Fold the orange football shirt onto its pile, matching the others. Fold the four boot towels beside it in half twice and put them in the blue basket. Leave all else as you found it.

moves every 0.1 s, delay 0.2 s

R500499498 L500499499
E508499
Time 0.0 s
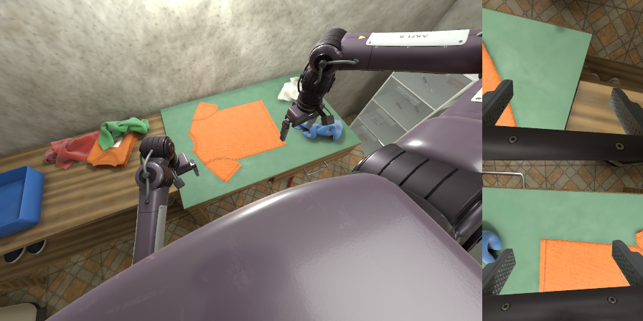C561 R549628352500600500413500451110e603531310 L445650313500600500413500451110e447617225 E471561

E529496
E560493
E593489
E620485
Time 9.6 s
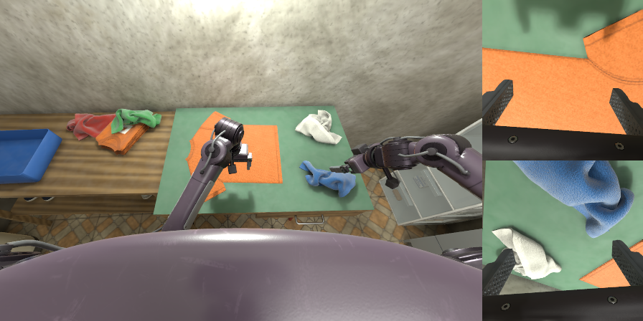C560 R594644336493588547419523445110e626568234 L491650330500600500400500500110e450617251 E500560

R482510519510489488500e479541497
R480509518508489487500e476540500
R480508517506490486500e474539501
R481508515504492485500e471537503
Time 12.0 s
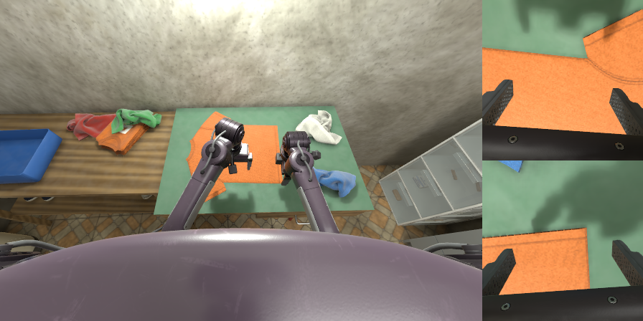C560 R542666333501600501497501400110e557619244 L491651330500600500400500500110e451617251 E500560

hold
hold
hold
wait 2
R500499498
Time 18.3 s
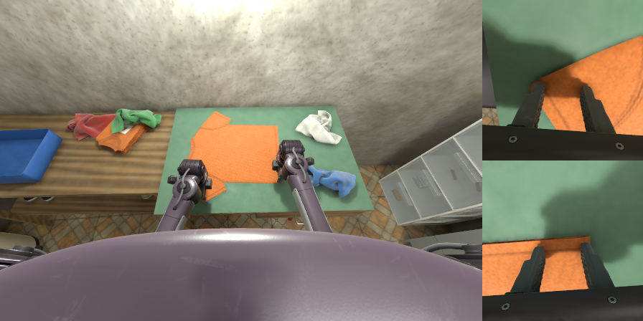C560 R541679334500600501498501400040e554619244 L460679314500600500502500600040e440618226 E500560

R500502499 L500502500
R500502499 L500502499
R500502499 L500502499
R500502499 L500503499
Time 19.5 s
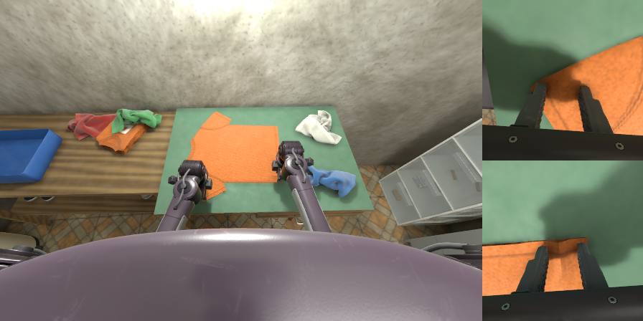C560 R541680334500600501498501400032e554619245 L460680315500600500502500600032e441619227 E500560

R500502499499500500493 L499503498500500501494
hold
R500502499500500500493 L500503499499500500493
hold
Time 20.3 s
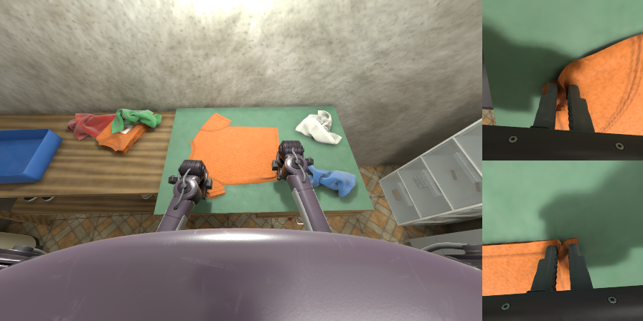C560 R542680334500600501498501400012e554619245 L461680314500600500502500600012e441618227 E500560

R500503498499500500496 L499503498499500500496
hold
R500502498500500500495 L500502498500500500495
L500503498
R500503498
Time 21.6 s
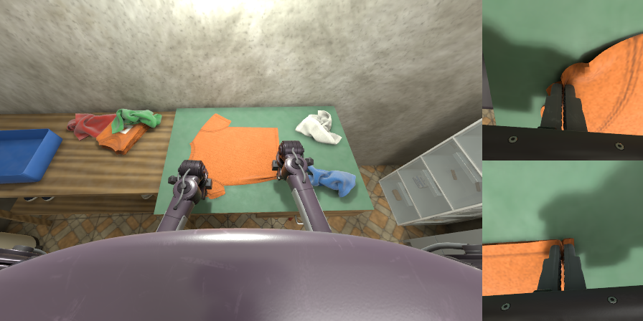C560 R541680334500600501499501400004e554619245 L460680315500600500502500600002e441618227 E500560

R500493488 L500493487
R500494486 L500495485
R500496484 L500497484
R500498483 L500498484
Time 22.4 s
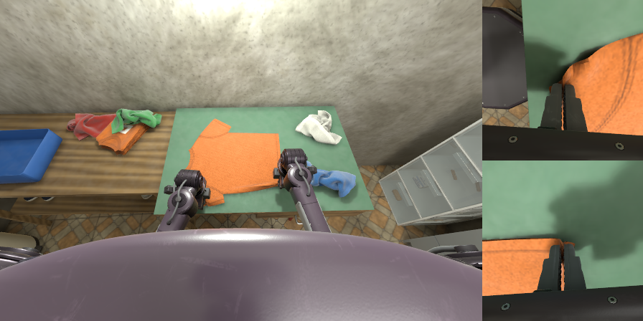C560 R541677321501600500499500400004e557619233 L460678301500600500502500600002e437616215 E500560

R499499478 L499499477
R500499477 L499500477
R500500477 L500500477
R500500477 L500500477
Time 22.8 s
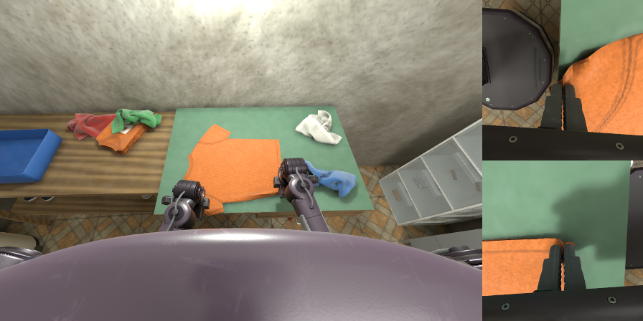C560 R541677312501600500499500400004e560618224 L460678292499600499502501600002e433612208 E500560

R500500479 L499500479
R499500480 L499500480
R499500482 L500499482
R500499485 L500499485
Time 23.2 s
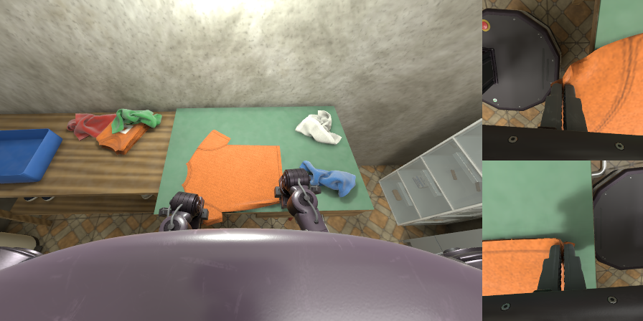C560 R541677302501600500499500400004e562616216 L460678282499600499502501600002e429608201 E500560

R500499491 L500500491500499500500
R500500497
hold
hold
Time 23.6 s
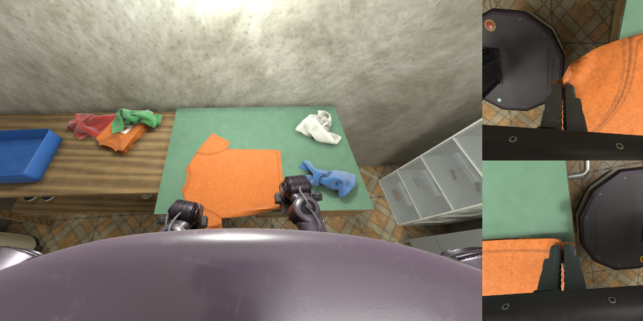C560 R541677299501600500499500400004e563615213 L460678280499600499501501600002e427606198 E500560

hold
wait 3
R500498499499501500500 L500495499
R500497499498501500500 L500490499499500500500
R500496500498500500500 L500487501498500500500
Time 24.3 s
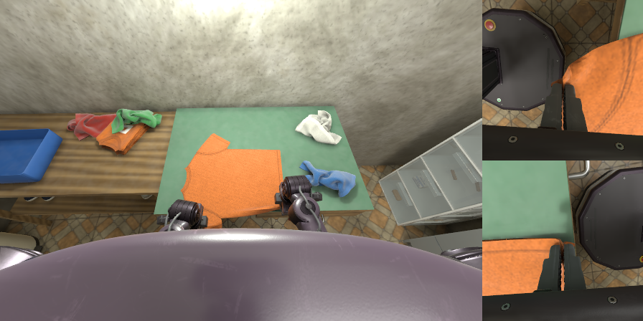C560 R541677299501600500498500400004e563615213 L460677280499600499501501600002e427606198 E500560

R501496500498500500500 L500486503498500500500
R501496501498500500500 L500485505497500500500
R500495501497500501500 L500484506497500500500
R500495502497500501500 L500484509497500500500e500508514
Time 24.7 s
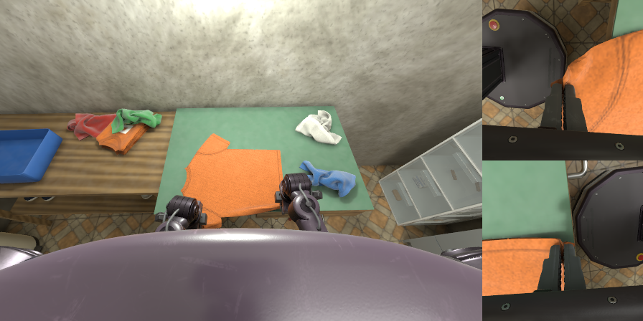C560 R541676300501600496498496400004e562615215 L460671281500600496501504600002e427607200 E500560

R500495503497500500500 L500484512497501500500e501509517
R500496504497500499500 L501484515497501500500e505511519
R500496504497500500500 L501484517497500500500e508512521
R500496505497500500500 L501486520497500500500e510512525
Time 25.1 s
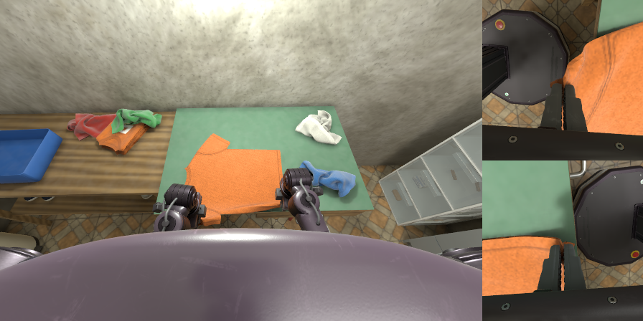C560 R541674301500600491498491400004e561617218 L460664287500600492502508600002e429611207 E500560

R500496506497500500500 L501487523497500500500e511511529
R500497507497500500500 L501489526497500500500e512511532
R500497507496500500500 L501491528497500500500
R500497508496500500500 L501494529497500500500
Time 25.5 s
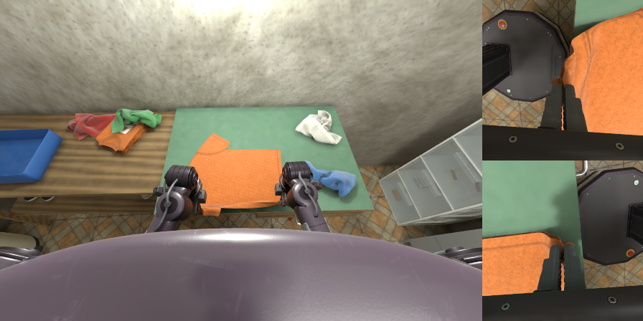C560 R541672304500599487498487401003e559618223 L460658297500599487502513599002e433616219 E500560

R500499508497500500500 L500496529497500500500
R500500508497500501500 L501499530497500500500
R501500507496501501500 L501502530497500500500
R501500508496501500500 L501505529497500500500
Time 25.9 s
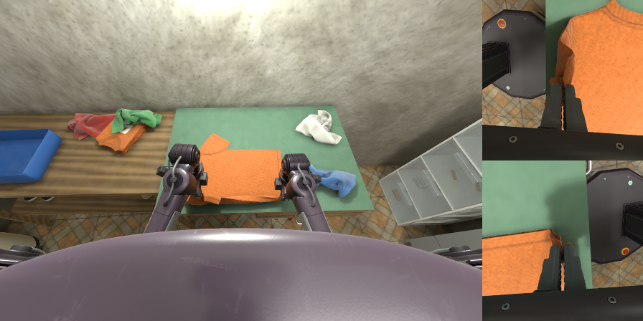C560 R541672307500598482498482402003e557619229 L460657308500598482502518598002e439619234 E500560

R500501508497500500500 L501507528497500500500
R500502507497500500500 L500509526497500500500
R500503505497500500500 L500511524497500500500
R500503505497500500500 L500513521497500500500
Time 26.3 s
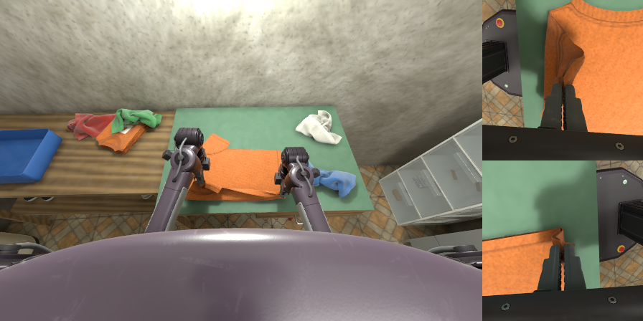C560 R541672311499597477498477403003e555619235 L461659321500597477502523597002e443618248 E500560

R500503505497500500500 L501514518498500500500
R500503503497500500500 L501515515498500500500
R500503503497500500500 L500515512498500500500
R500503502497500500500 L500515510498500500500
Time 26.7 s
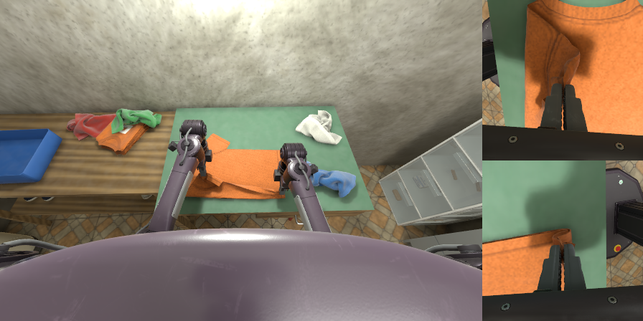C560 R541674314499596472498472404003e554619239 L461666331500596472502528596002e446616257 E500560

R500503501498500500500 L500515508498500500500
R500504501498500500500 L500514505498500500500
R500503500498500500500 L500512503498500500500
R500502500498500500500 L500511501498500500500
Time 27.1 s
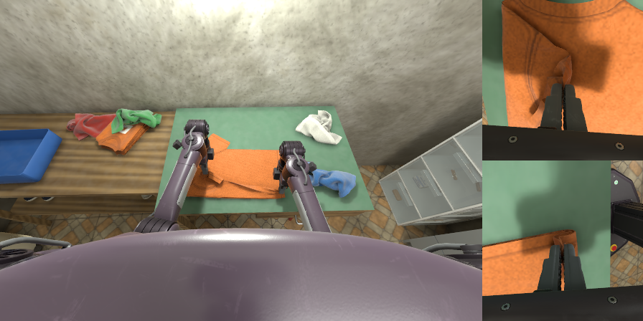C560 R541676315499595468498468405003e553619243 L461673335500595468502532595002e448614263 E500560

R500502500498500500500 L500510500
L500506499
hold
hold
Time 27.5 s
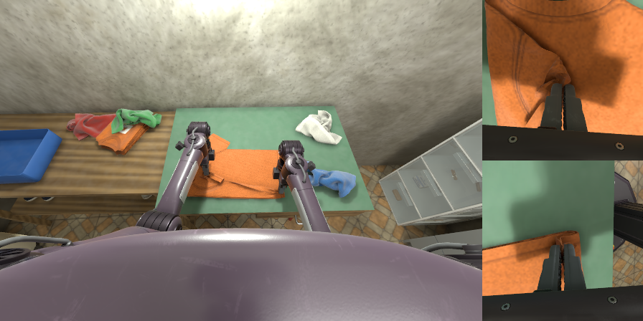C560 R541677315499594465498465406003e553619244 L461678336500594467502533594002e449613265 E500560

L500500499499500501500
L500500499
L500499499500500500500
hold
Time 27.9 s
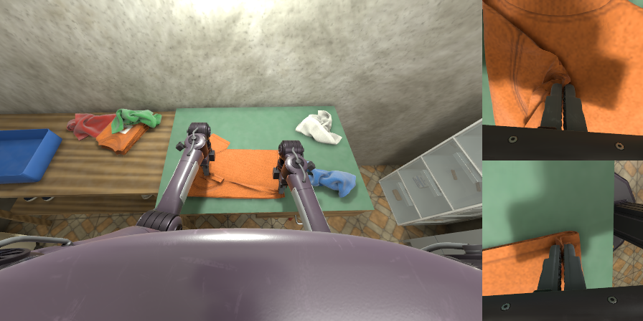C560 R541677315499594465498465406003e553619244 L461678336499594466502534594002e449613266 E500560

hold
hold
hold
hold
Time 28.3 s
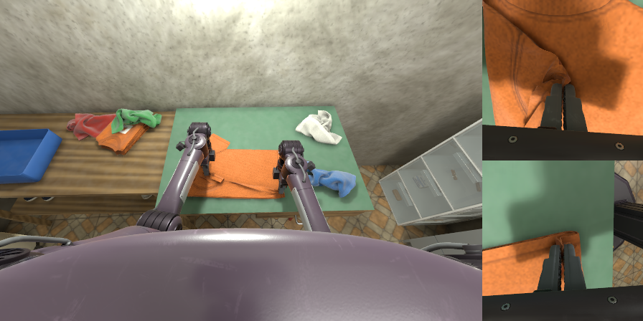C560 R541677315499594465498465406003e553619244 L461678336499594466502534594002e449613266 E500560

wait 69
R500500501500500500510 L499499502500500500510
R500500504500500500519 L499499504500500500520
R500499505 L500500505
R500499505500500500529 L501500505500500500527
R500500505 L500499505
R500500505 L500499505
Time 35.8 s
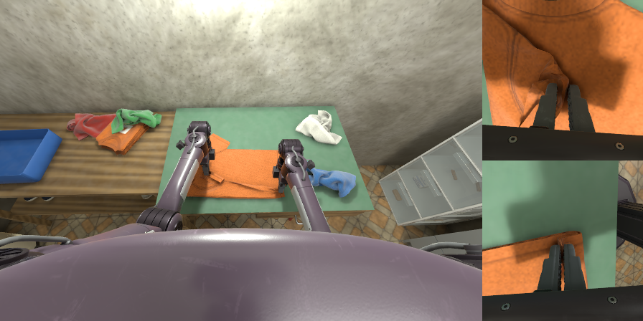C560 R541677317499594465498465406014e553618246 L461678338499594466502534594027e449612268 E500560

R501499508503500500500 L500499507502500500500
R501499511505500500500 L500499510505500500500
R500499513506500500500 L500499511506500500500
R500500513506500499500 L500499511505500500500
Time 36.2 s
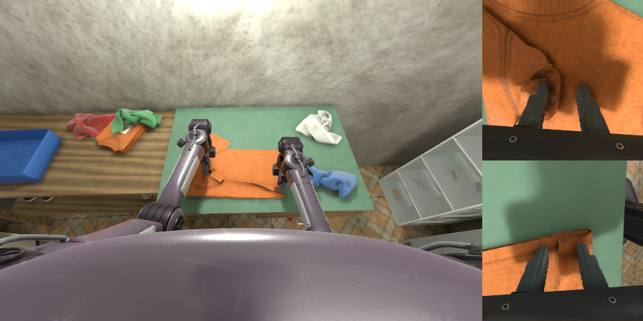C560 R541677321499595469498469405032e552618248 L461678342499595469502531595032e449611270 E500560

R500500512506500499500 L500499512505500500500
R501500512506500500500 L500500512506500500500
R500500513506500500500 L500500511506500499500
R500500513506500500500 L500499511506500499500
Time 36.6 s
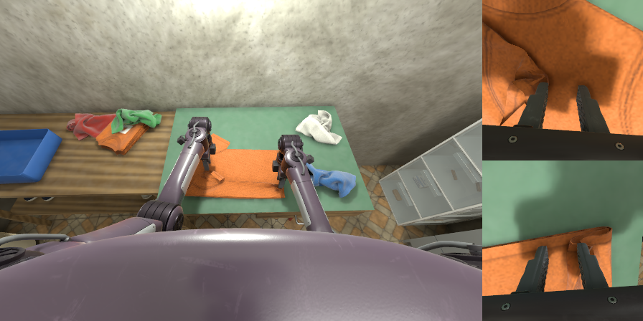C560 R541678327500597477498477403032e553618249 L461678348499597477502523597032e450610271 E500560

R500499513505500500500 L500499511506500500500
R501498513505500500500 L500498511505500500500
R500495515506500500500 L500494510505500500500
R500490516507500500500 L501490509506500500500
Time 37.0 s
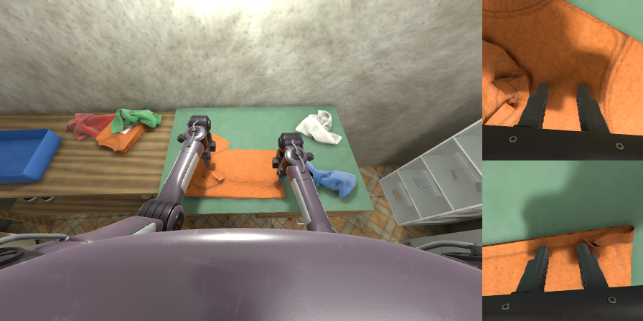C560 R541677333500599484498484401032e553618251 L461678352500599484502516599032e450610272 E500560

R500487517507500500500 L500488508507500500500
R501487517506500499500 L500488508507500500500
R501487518506500499500 L500488508506500500500
R501488517506500500500 L500489507505500500500
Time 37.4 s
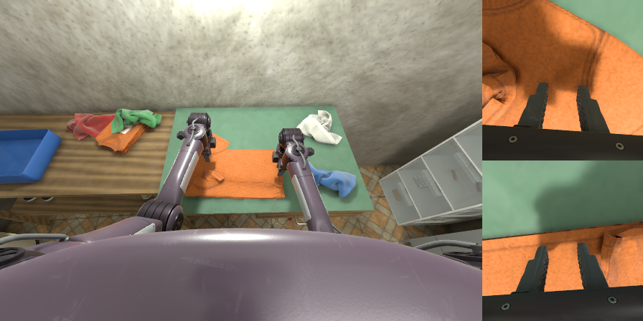C560 R542673341500600495498495400032e553617254 L461673357500600495502505600032e449611270 E500560

R500492510 L500493504503500500500
hold
hold
hold
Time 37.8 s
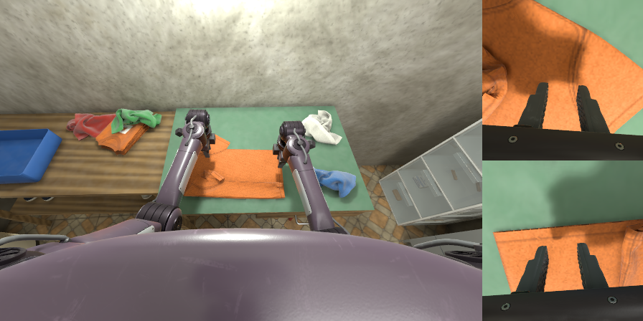C560 R542670346500600500498500400032e553617256 L461670359500600500502500600032e449611270 E500560

L500499499
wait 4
L499499492501496500503e495503495
L498498484501492500500
R500499499 L497498478500490500500
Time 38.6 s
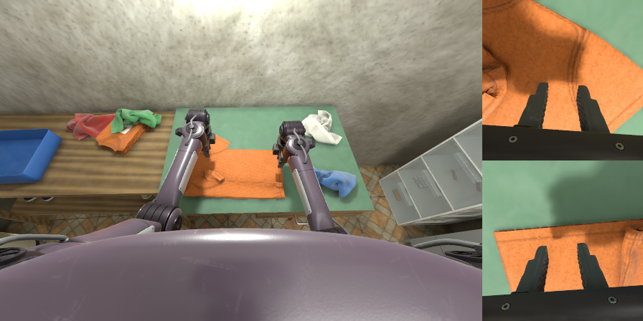C560 R542670346500600500498500400032e553617256 L461670357500600500498500600032e448612268 E500560

L498498476500489499500
L498499475500487500500
L498499474500485500500
L498499474500485500500
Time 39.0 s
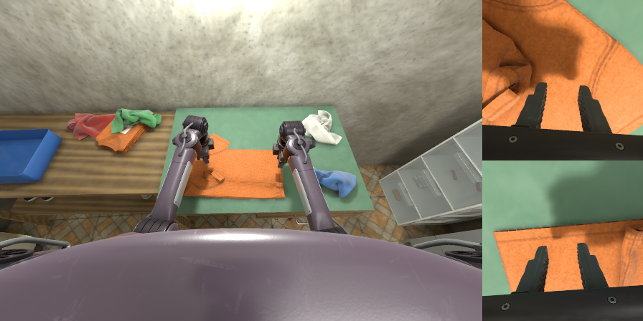C560 R542670346500600500498500400032e553617256 L460670349500600500483500598035e447616259 E500560

L498499473500485500500
L499499474500484500500
L499500475500483500500
L499500476500483500500
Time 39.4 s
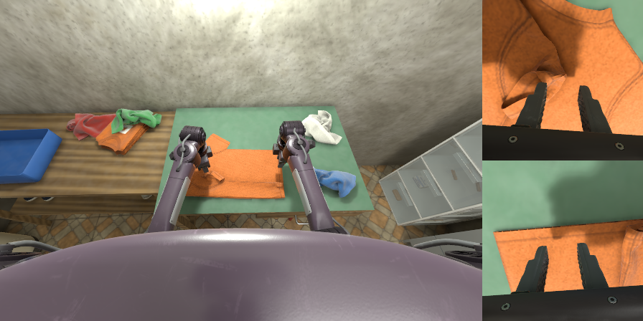C560 R542670346500600500498500400032e553617256 L460669338500600501460499592035e445618248 E500560

L500500477500484500500
L500502477499484500500
L500503478499484500500
L500504482500485500500
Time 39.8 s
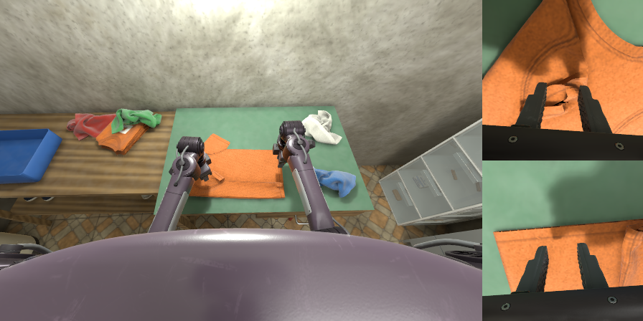C560 R542670346500600500498500400032e553617256 L460670326500600500435500576035e442619238 E500560

L501506485500486500500
L500507490500487500500
L500508495500488500500
L502514498500490500500
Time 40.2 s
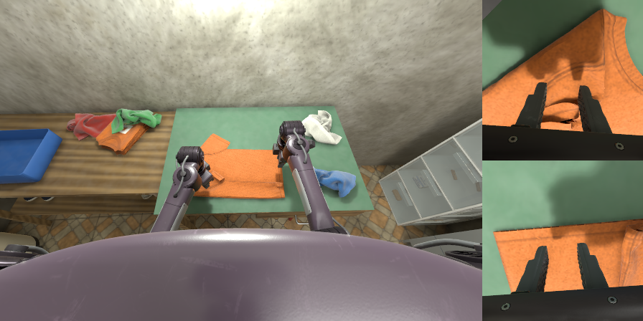C560 R542670346500600500498500400032e553616256 L460673321500600501421500561035e440619233 E500560

L505519501500493500500
L507512505500496500500
L509503509
L511499512500500500497
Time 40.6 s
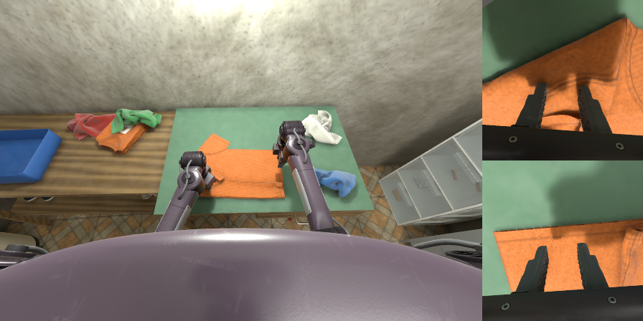C560 R542670346500600500498500400032e553616256 L462679322500600500415500553035e442619234 E500560

L512499513
L513499515
L514500516501500500490
L514499516
